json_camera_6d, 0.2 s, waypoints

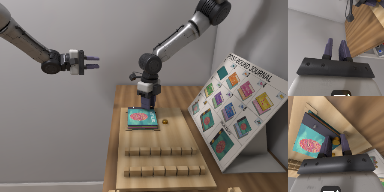R 18 35 981, -3 93 38, 58 -29 76, 27. L -199 -139 979, 94 -4 34, -6 96 29, 21. Base. Camera 452, 3 -93 -38
{"right": {"position": [0.018, 0.035, 0.981], "rotation": [-0.815, -0.243, 0.526, 0.578, -0.291, 0.762], "gripper": 0.027}, "left": {"position": [-0.199, -0.139, 0.979], "rotation": [0.332, 0.290, -0.898, -0.064, 0.956, 0.285], "gripper": 0.021}, "base": [0.000, 0.000, 0.000]}

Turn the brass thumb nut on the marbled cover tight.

{"right": {"position": [0.017, 0.035, 0.981], "rotation": [-0.975, -0.112, 0.190, 0.218, -0.362, 0.906], "gripper": 0.012}, "left": {"position": [-0.199, -0.139, 0.979], "rotation": [0.332, 0.290, -0.898, -0.064, 0.956, 0.285], "gripper": 0.021}, "base": [0.000, 0.000, 0.000]}
